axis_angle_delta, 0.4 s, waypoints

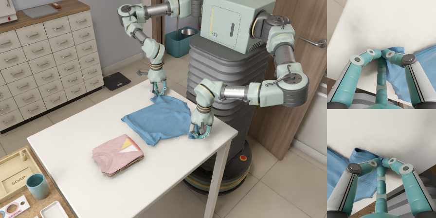R 389 -144 857, 0 5 -100, -99 -14 -1, 2, tips 0 -10 147, 8 5 148, -7 4 148. L 452 201 857, 0 -4 -100, 94 -34 2, 3, tips 0 10 148, 7 -5 148, -8 -5 148. Base. Camera 1070 661 1642, -51 -57 -65, -74 67 0

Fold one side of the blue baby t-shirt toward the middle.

right position: 0.0 -0.1 0.5; rotation: -0.49 0.87 -0.06 0.2; gripper: 3.7; thumb: 0.0 2.9 -1.9; index: -3.4 -2.0 -3.1; middle: 3.4 -1.9 -3.0
left position: 0.1 -0.1 0.4; rotation: 0.09 0.99 0.09 0.1; gripper: 3.7; thumb: 0.0 -3.0 -1.9; index: -3.2 1.9 -2.9; middle: 3.5 2.0 -3.0
base: 0.0 0.0 0.0
